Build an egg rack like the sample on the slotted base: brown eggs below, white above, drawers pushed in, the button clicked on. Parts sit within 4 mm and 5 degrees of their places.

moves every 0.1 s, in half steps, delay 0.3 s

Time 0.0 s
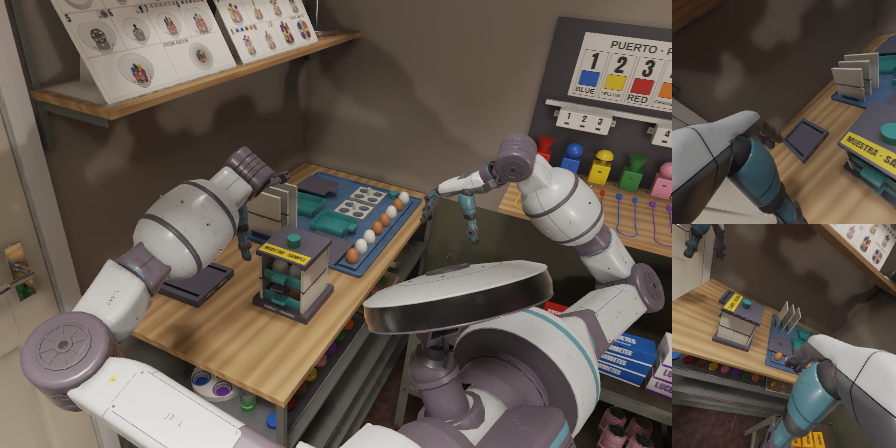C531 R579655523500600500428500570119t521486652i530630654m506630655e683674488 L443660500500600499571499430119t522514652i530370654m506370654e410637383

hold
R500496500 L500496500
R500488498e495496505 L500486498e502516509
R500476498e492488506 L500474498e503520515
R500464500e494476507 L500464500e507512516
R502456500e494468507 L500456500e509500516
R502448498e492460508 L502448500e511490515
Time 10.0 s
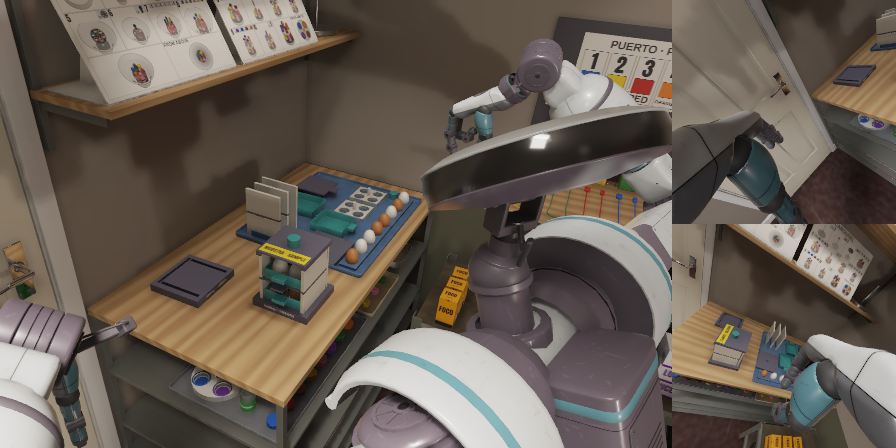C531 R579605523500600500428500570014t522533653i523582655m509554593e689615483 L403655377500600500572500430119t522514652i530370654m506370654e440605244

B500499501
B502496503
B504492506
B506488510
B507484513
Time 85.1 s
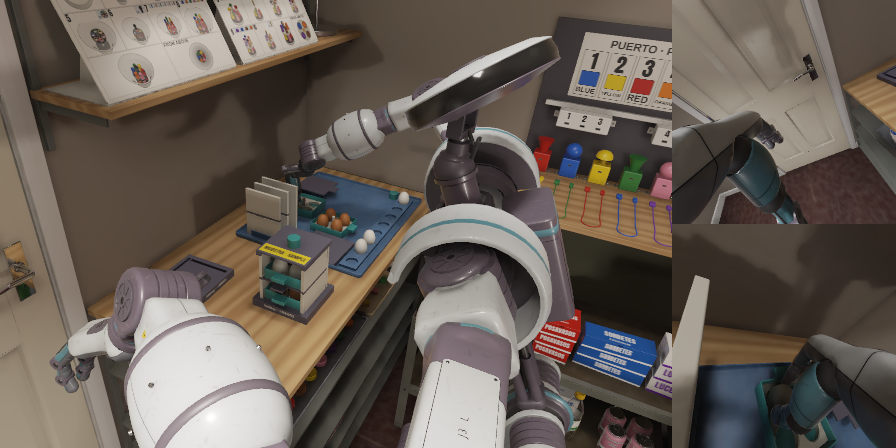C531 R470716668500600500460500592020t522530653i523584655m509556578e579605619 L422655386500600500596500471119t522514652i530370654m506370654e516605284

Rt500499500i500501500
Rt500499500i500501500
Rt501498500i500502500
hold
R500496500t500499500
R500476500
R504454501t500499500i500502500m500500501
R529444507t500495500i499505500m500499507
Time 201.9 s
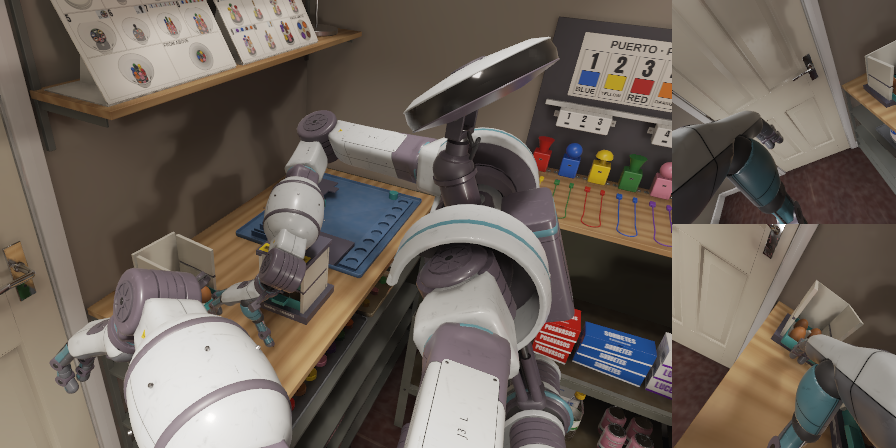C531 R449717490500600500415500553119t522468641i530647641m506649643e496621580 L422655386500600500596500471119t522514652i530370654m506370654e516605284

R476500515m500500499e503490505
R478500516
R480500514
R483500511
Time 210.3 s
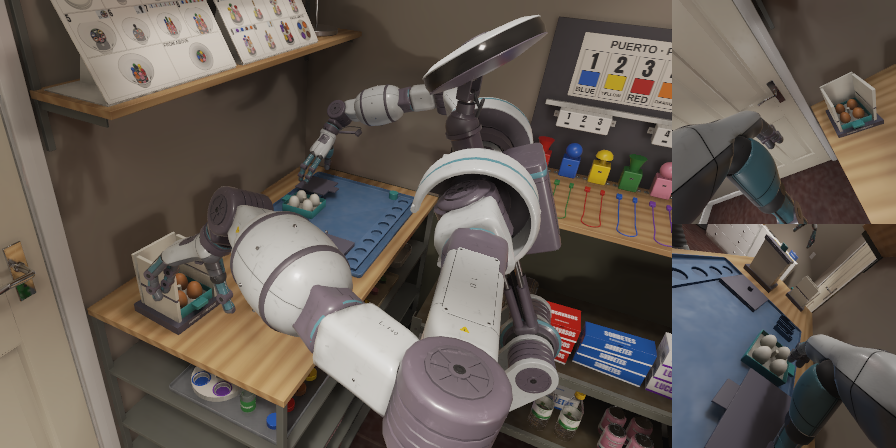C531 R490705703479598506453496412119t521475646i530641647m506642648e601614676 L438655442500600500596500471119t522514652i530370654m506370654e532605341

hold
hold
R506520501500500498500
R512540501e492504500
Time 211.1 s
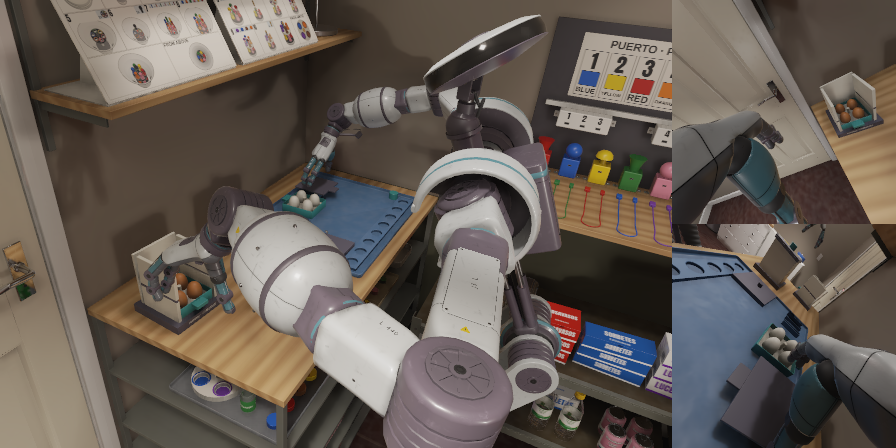C531 R492712705480598507454497411119t521475646i530641647m506642648e599615676 L438654442500600500596500471119t522514652i530370654m506370654e532604341

R500538500
R502536500
R500532500i502496502
Rt500502501m500498501
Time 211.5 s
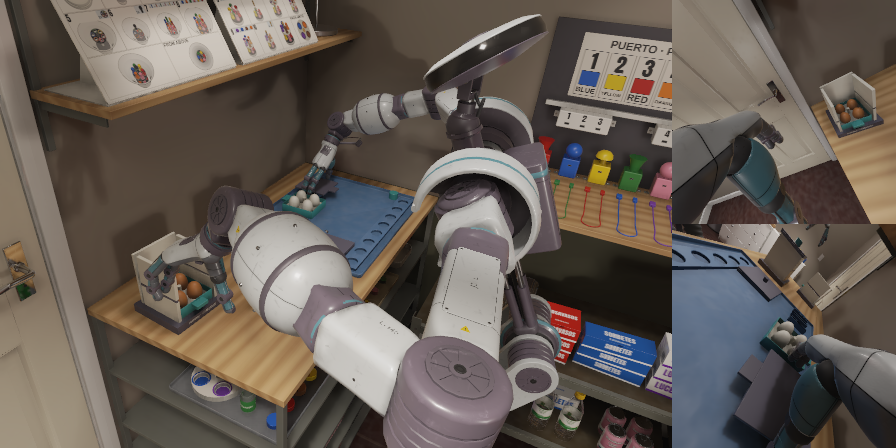C531 R492719705479598505455495411119t521475646i527645645m506642648e596618676 L438654442500600500596500471119t522514652i530370654m506370654e532604341

Rt500505503m500494503
hold
Rt500504502m500495503
Rt500505503m500496503
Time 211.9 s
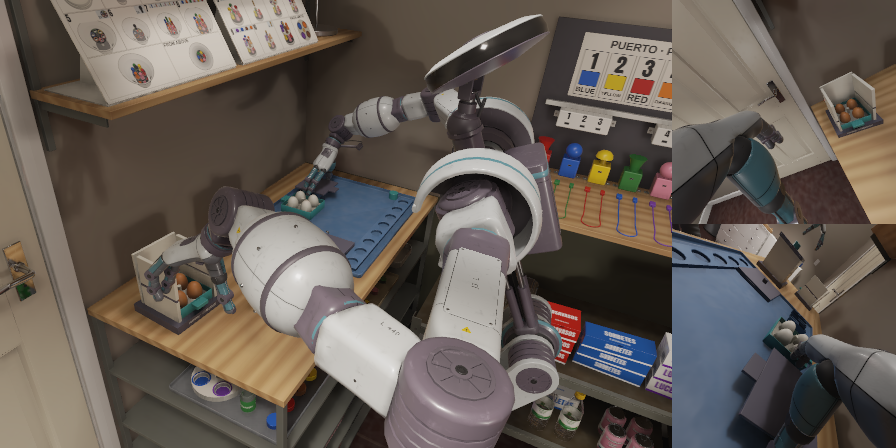C531 R492721705477597503455492411119t521477647i527649643m506639649e595619676 L438655442500600500596500471119t522514652i530370654m506370654e532604341

Rt500505503m500496503
Rt500506502m500495502
Rt500504501m500499500
Rt500506502i503489505m500498500
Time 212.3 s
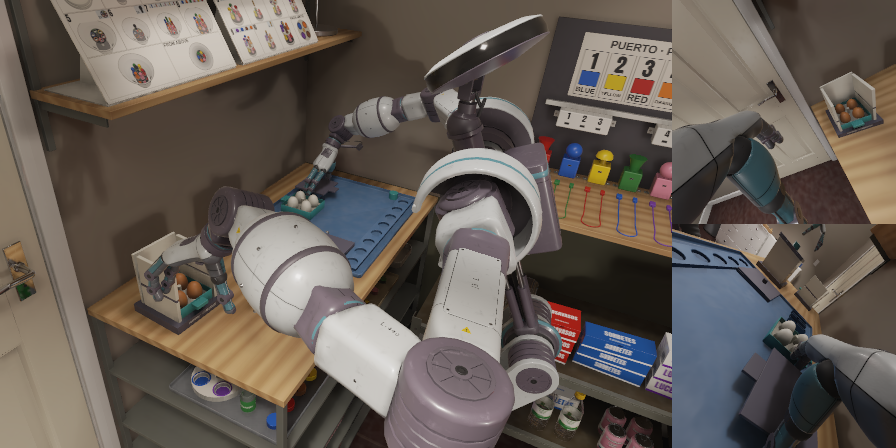C531 R492721705477597503455492411119t521482650i527649643m506634653e595619676 L438655442500600500596500471119t522514652i530370654m506370654e532604341

Rt500509503i503487506m500497500
Rt500511503i503485506m500496500
Rm500495501
Rt500509502
R501520504i503487506
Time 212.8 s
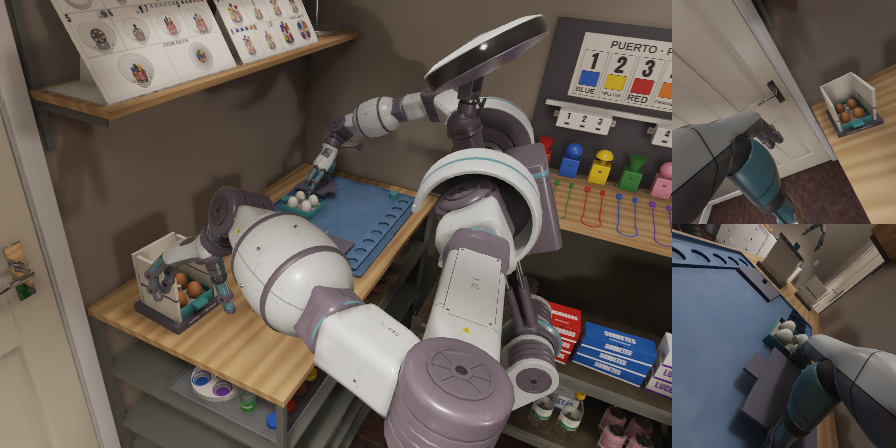C531 R492720704477597503455492411119t521488652i527648643m506635653e595619676 L438655442500600500596500471119t522514652i530370654m506370654e532604341

hold
hold
Rt500501500i503487506m500495500
Rt500494497i503488506m500499499
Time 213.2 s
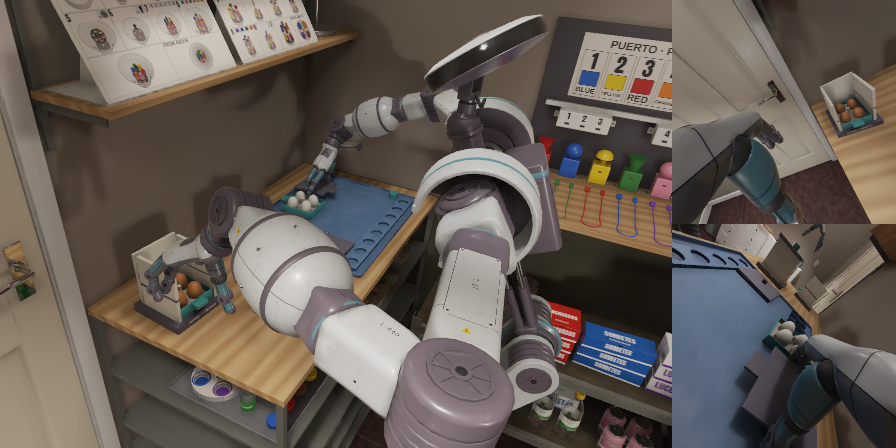C531 R492720704477597503455492411119t522491653i527647643m505636653e595619675 L438655442500600500596500471119t522514652i530370654m506370654e532604341

R501526504t499489495i503489506m500501498
R501534504t499490496i503488507
Ri503485508
R498530500t500499500i504488506m500498501
Rt500504503i505490505m500495503
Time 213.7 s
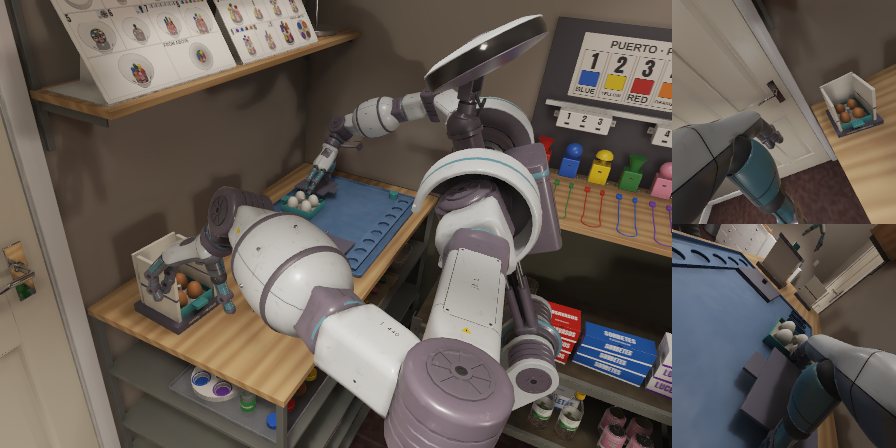C531 R492721705477597502455491411119t522484649i526649643m505636651e594620675 L438654442500600500596500471119t522514652i530370654m506370654e532604341

Ri502500499
Rt500502500m500495502
Ri500499500m500495501
hold
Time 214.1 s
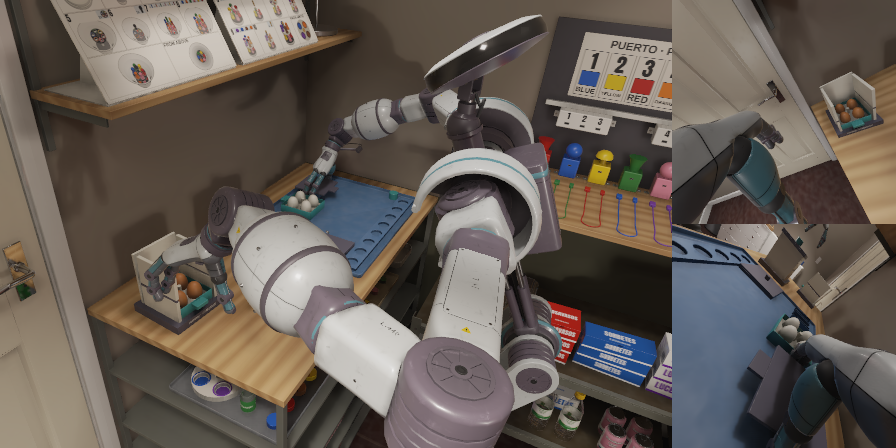C531 R492724705479598506455496411119t521478648i530640648m505633653e594620675 L438655442500600500596500471119t522514652i530370654m506370654e532604341

hold
hold
hold
hold
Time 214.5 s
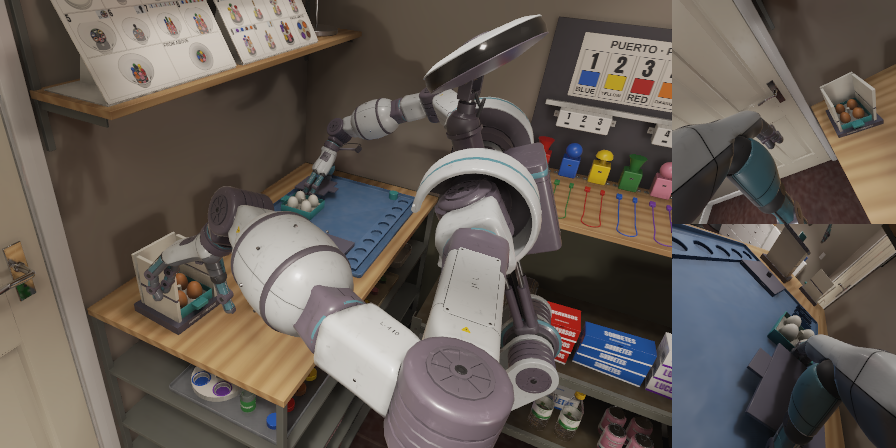C531 R492724705480598507455497411119t521479648i530641647m505631653e594620675 L438654442500600500596500471119t522514652i530370654m506370654e532604341

hold
Rt500504501i500498501m501500500
Rt500508503i500496502m501498501
Rt500511503i500494502m501497500
hold
Rt501509503m500496501
Ri500497501
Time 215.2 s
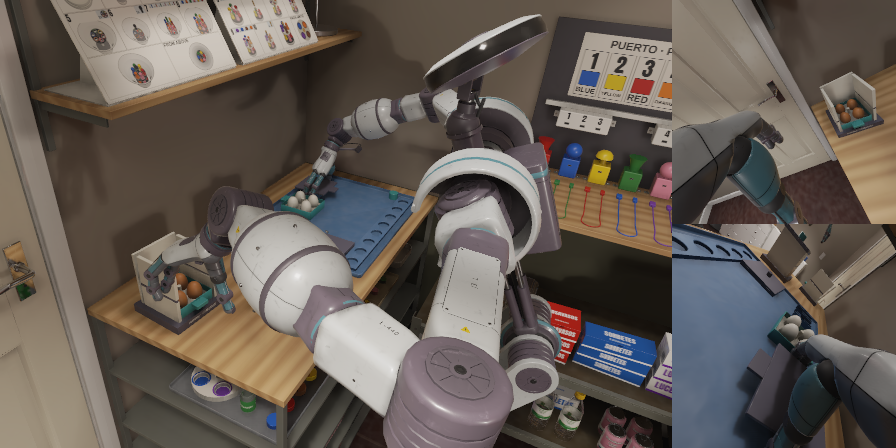C531 R492724705480598507455497411119t521481649i530639648m505632654e594620675 L438654442500600500596500471119t522514652i530370654m506370654e532604341

hold
Rt502508502i500496502m500496501
R500502500t502508502
R500480500i499494503
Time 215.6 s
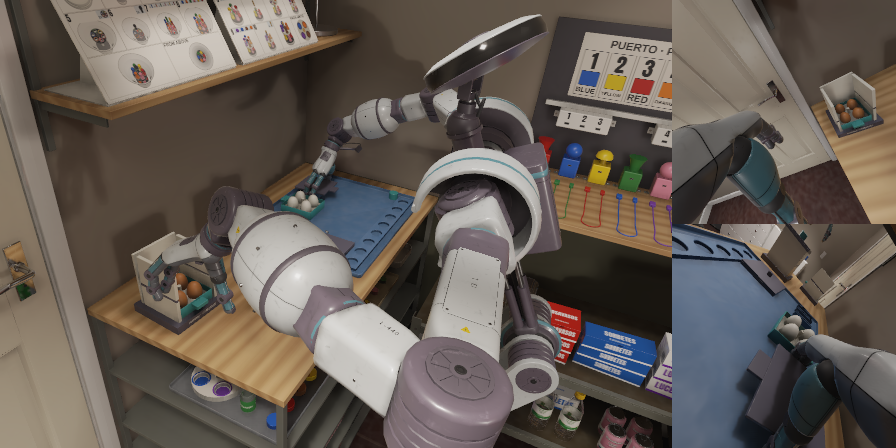C531 R492724705480598508455498411119t520484650i530637648m505630654e594620675 L438655442500600500596500471119t522514652i530370654m506370654e532604341

R498452500
R496420491
R495406476
R484424443498502500500t499504501i500492503e537472500
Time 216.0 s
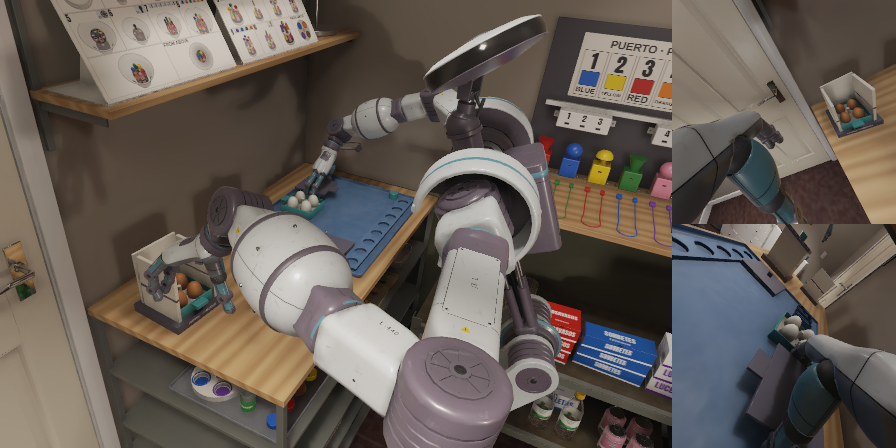C531 R492722705480598508455498411119t522487651i530639648m505627654e597618676 L438655442500600500596500471119t522514652i530370654m506370654e532604341

R475454412e527478500
R468474396
R470476397
R472478395498502500500
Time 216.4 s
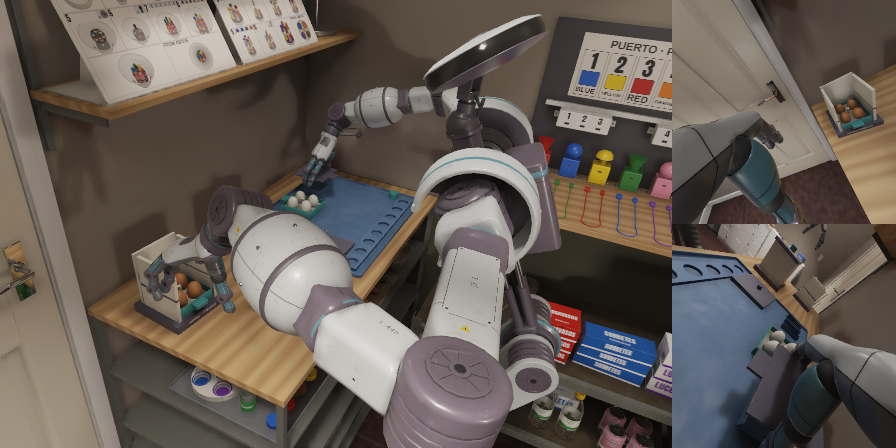C531 R490705697480598507454498411119t522487651i530639648m505627655e604613676 L438654442500600500596500471119t522514652i530370654m506370654e532605341

R471476393
R471476393e494490501
R470478395t498504501e485488501
R470478395e485490501
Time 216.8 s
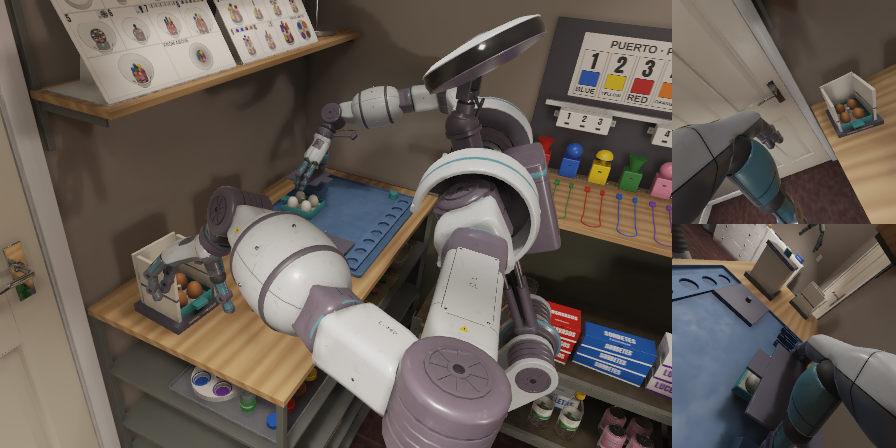C531 R484701675481598508453498412119t522487651i530639648m505627655e606612676 L438655442500600500596500471119t522514652i530370654m506370654e532604341

R470478395498502500500e475494501
R470476395e475492501
R470476395e465486500
R471478393
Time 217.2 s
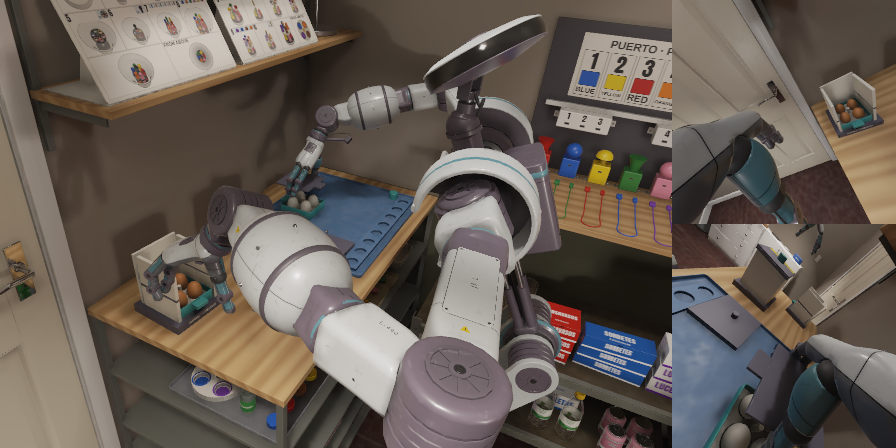C531 R478696653482598508453498412119t521486651i530639648m505627655e603610676 L438655442500600500596500471119t522514652i530370654m506370654e532605341

R470476395498500500500
R471476393
R473478393e448480496
R472478395498502502500e442476493
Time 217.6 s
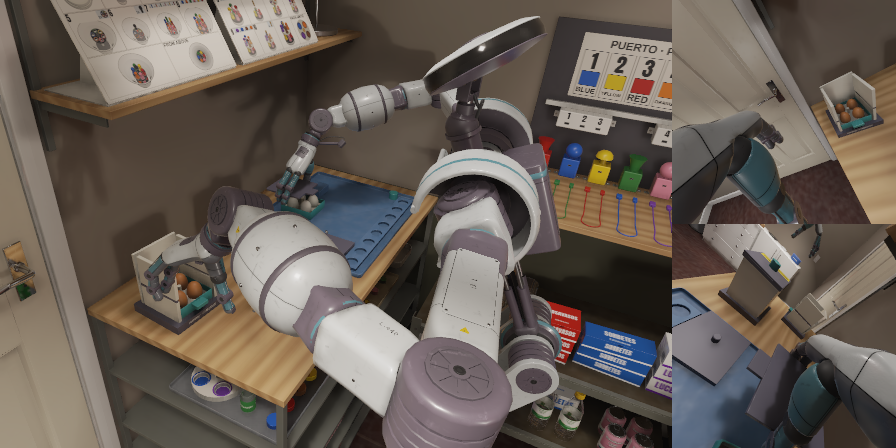C531 R472691631482598508452498412119t521486651i530639648m505627654e594607676 L438655442500600500596500471119t522514652i530370654m506370654e532605341

R470476395e437474490
R471478393e429474486
R471482393498500500500e424472483
R473488393e417478477
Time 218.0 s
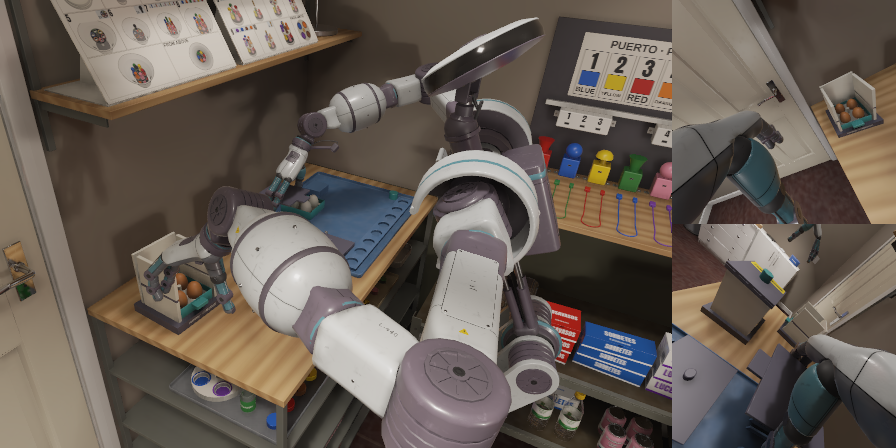C531 R466687609483598508451498413119t521486651i530639648m505627654e582602674 L438655442500600500596500471119t522514652i530370654m506370654e532605341

R469484393t500504501i499491504e414474472
R471490393e411476468
R471488393500502502500e412472464
R471492393498502500500e409474457
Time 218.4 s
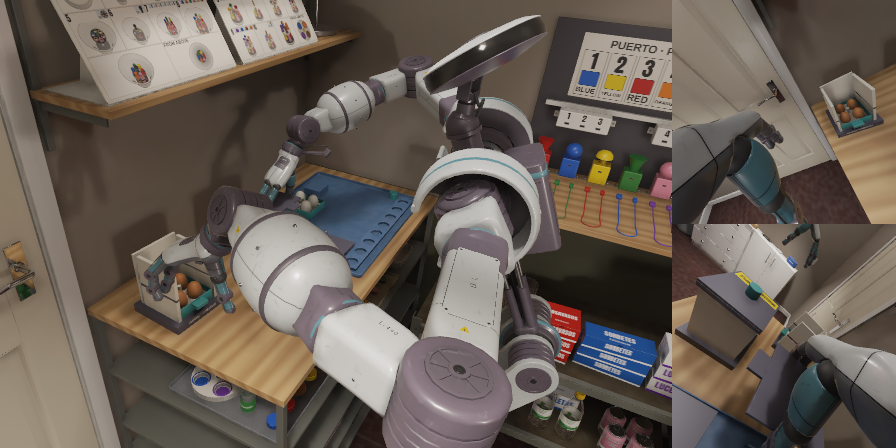C531 R459683587483598507450498413119t521486651i530639648m505627654e564597670 L438655442500600500596500471119t522514652i530370654m506370654e532605341

R471494391e408480453
R469494393e411482449
R473504393500502500500e408492442
R471498393e413492439
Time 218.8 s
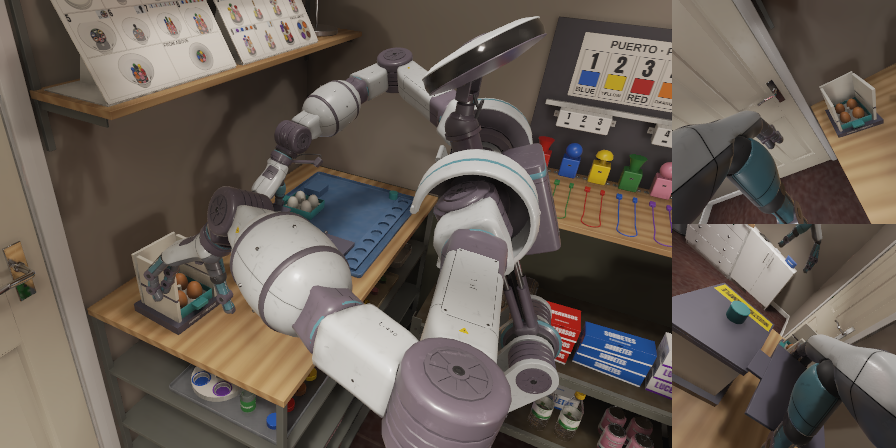C531 R453681564484598507449498414119t521486651i530640648m505627654e545591661 L438654442500600500596500471119t522514652i530370654m506370654e532604341

R473502393e416502438
R471498393e420500435
R473506393498500500500e420506429
R469500393e425506426
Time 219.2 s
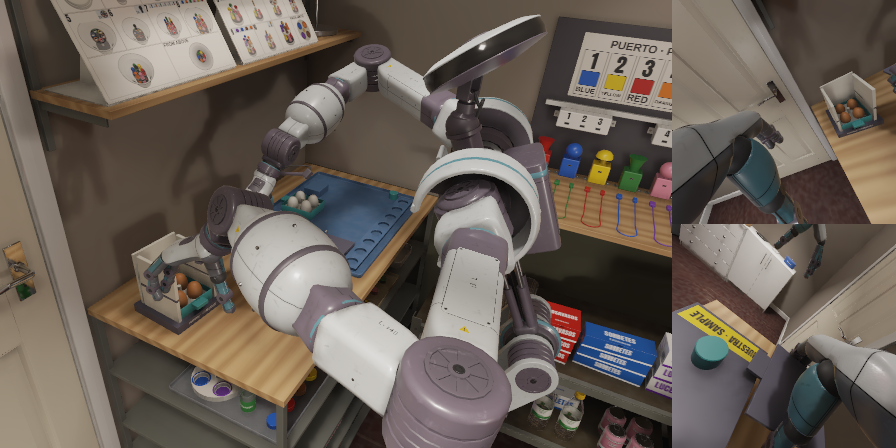C531 R447681542485599508448499414119t521486651i530640648m505627655e526589648 L438654442500600500596500471119t522514652i530370654m506370654e532604341

R470508395500502500500e427516424
R472518399e433524425
R477542411i500489504e440538431
R484570437e454556449
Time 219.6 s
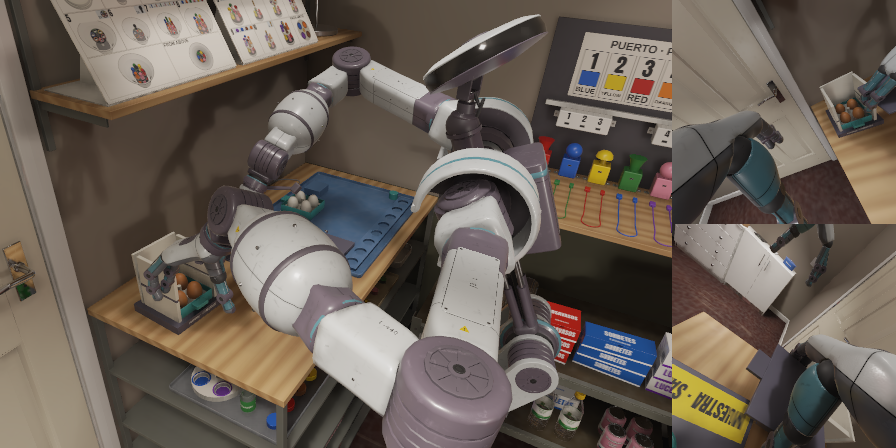C531 R441682519485599507448499415119t521486651i530640648m505627655e509590632 L438655442500600500596500471119t522514652i530370654m506370654e532604341

R491594465e470572469
R495600487e482576481
R492588498e490568490
R493566505e497550497
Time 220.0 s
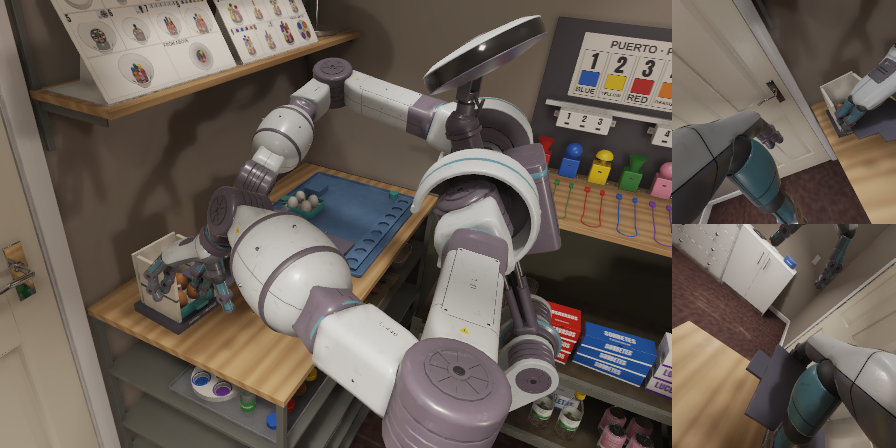C531 R437692503486599508447499415119t521486651i531639648m505627655e499601620 L438655442500600500596500471119t522514652i530370654m506370654e532605341

R494542509e502532502
R496520507e503514505
Re502506502
hold
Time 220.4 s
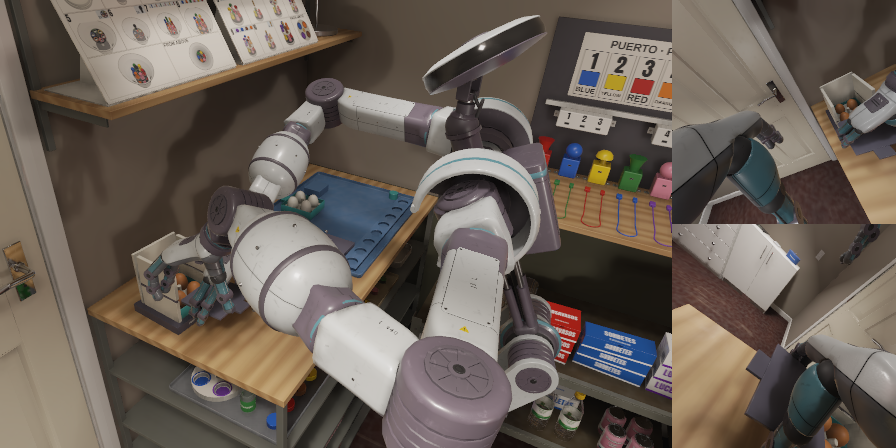C531 R435709502485599507447498415119t521485651i531639648m505627655e497611618 L438655442500600500596500471119t522514652i530370654m506370654e532605341

hold
R499500506501504504500
R498498510503508507500
R495496511503508507500
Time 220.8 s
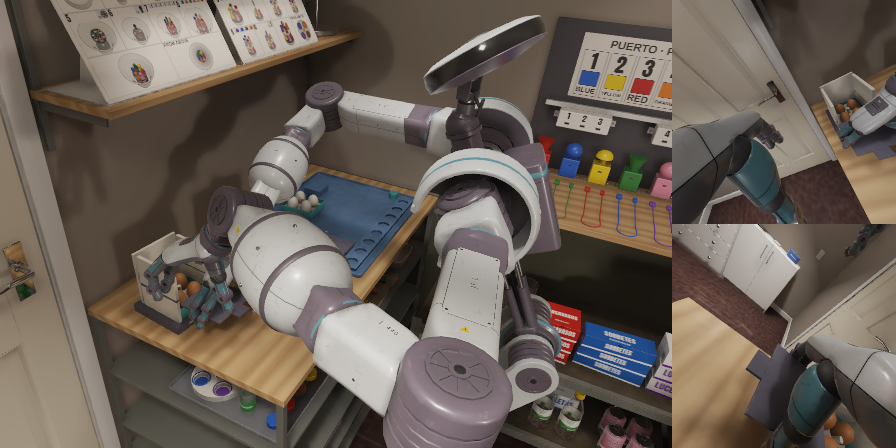C531 R435710503485599507447498415119t521485651i531639648m505627655e498612618 L438655442500600500596500471119t522514652i530370654m506370654e532605341

R492494508
R492498506
R493500505
R497502503497500503500
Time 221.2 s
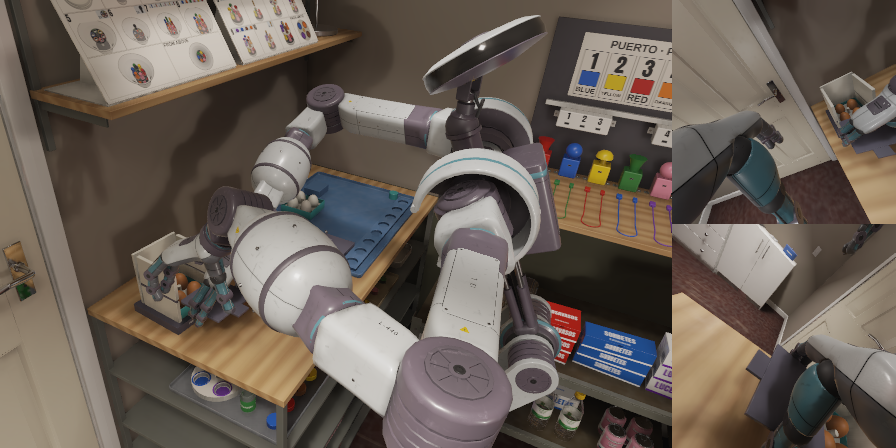C531 R434709505482598509444497417119t521485651i531639648m505627655e499614620 L438655442500600500596500471119t522514652i530370654m506370654e532605341

R500504502493500505500
R500506502498500502500
R498504502505500497500
R498500500510500494500e484470478
